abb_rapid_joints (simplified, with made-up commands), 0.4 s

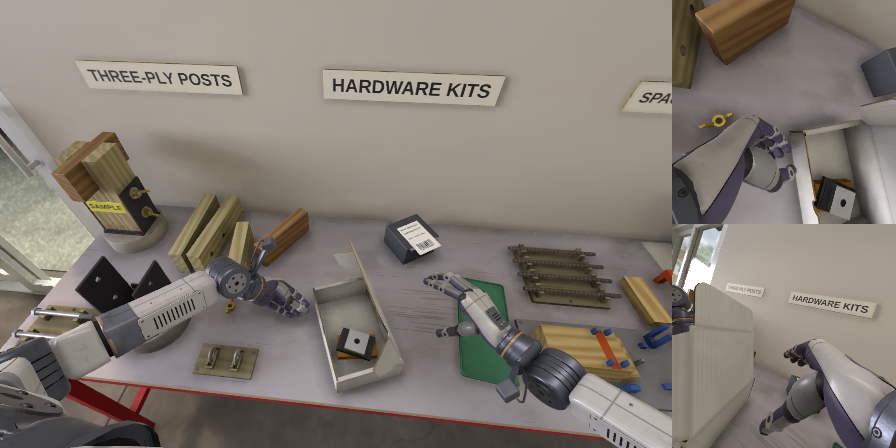R joints 35 52 -76 98 42 18 27, 505 -82 166, 28 70 -66, 61 40 68, 96, tips 15 -10 124, 21 104 125, 4 104 125, -13 105 122, -27 102 104. L joints 10 48 -35 95 63 -48 79, 475 216 63, -5 -83 -55, -64 -40 66, 18, tips 15 -30 124, 21 -63 125, 4 -63 125, -12 -64 122, -27 -66 109. Torso joints 845. Base. Head 17 46. Camera 128 24 758, 67 21 -72, 30 -96 0
T_ROB_R: MoveAbsJ [35.1,51.6,-76.4,97.6,42.3,18.2,26.7], v10, fine, tool0;
T_ROB_R: g_MoveTo 96.0;
T_ROB_R: Set_thumb [15.0,-10.3,123.6];
T_ROB_R: Set_index [21.1,103.8,124.8];
T_ROB_R: Set_middle [3.8,104.1,125.1];
T_ROB_R: Set_ring [-12.5,104.6,121.8];
T_ROB_R: Set_little [-27.4,101.6,103.7];
T_ROB_L: MoveAbsJ [9.7,48.3,-35.1,95.3,63.1,-47.7,78.7], v10, fine, tool0;
T_ROB_L: g_MoveTo 18.2;
T_ROB_L: Set_thumb [15.1,-30.1,124.1];
T_ROB_L: Set_index [20.9,-63.4,125.2];
T_ROB_L: Set_middle [4.1,-63.3,125.2];
T_ROB_L: Set_ring [-12.5,-64.1,121.8];
T_ROB_L: Set_little [-27.5,-65.8,109.4];
Set_torso [845.5];
Set_base [0.0,0.0,0.0];
Set_head [17.2,45.8];

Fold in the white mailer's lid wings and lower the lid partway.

T_ROB_R: MoveAbsJ [13.7,49.6,-49.0,108.2,54.7,-0.6,17.9], v300, fine, tool0;
T_ROB_R: Set_thumb [15.1,-10.4,123.9];
T_ROB_R: Set_index [21.0,103.8,125.2];
T_ROB_R: Set_ring [-12.4,103.8,121.7];
T_ROB_R: Set_little [-27.6,103.6,103.2];
T_ROB_L: MoveAbsJ [15.9,42.6,-38.0,87.8,64.2,-49.7,71.2], v100, fine, tool0;
T_ROB_L: g_MoveTo 18.1;
T_ROB_L: Set_thumb [15.2,-30.1,123.9];
T_ROB_L: Set_index [20.9,-63.7,125.1];
T_ROB_L: Set_middle [4.1,-63.2,125.3];
T_ROB_L: Set_ring [-12.5,-64.0,121.9];
T_ROB_L: Set_little [-27.1,-66.1,109.4];
Set_base [0.0,-0.1,0.0];
